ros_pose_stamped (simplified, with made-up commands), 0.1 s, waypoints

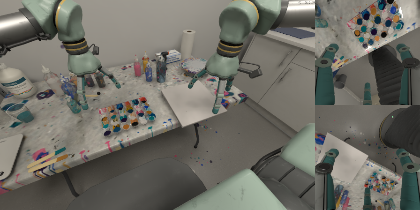R 347 -355 274, 0 0 -100, 0 100 0, 142, tips 0 -82 147, 71 41 147, -71 41 147. L 535 30 272, 0 0 -100, 0 -100 0, 142, tips 0 82 147, 71 -41 147, -71 -41 147. Camera 100 -34 576, 64 -28 -72, -40 -92 0
right_pose: {position: {x: 0.3475, y: -0.3554, z: 0.2737}, orientation: {x: 0.000, y: -1.000, z: -0.001, w: 0.001}}
right_gripper: {position: 0.1421}
right_thumb: {thumb_x: 0.0000, thumb_y: -0.0818, thumb_z: 0.1467}
right_index: {index_x: 0.0707, index_y: 0.0408, index_z: 0.1467}
right_middle: {middle_x: -0.0707, middle_y: 0.0408, middle_z: 0.1467}
left_pose: {position: {x: 0.5346, y: 0.0298, z: 0.2718}, orientation: {x: -1.000, y: 0.000, z: 0.001, w: 0.001}}
left_gripper: {position: 0.1421}
left_thumb: {thumb_x: 0.0000, thumb_y: 0.0820, thumb_z: 0.1466}
left_index: {index_x: 0.0711, index_y: -0.0411, index_z: 0.1465}
left_middle: {middle_x: -0.0711, middle_y: -0.0410, middle_z: 0.1465}

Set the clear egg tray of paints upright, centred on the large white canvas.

right_pose: {position: {x: 0.3473, y: -0.3549, z: 0.2318}, orientation: {x: 0.000, y: -1.000, z: -0.001, w: 0.000}}
left_pose: {position: {x: 0.5340, y: 0.0294, z: 0.2300}, orientation: {x: -1.000, y: 0.000, z: 0.001, w: 0.000}}
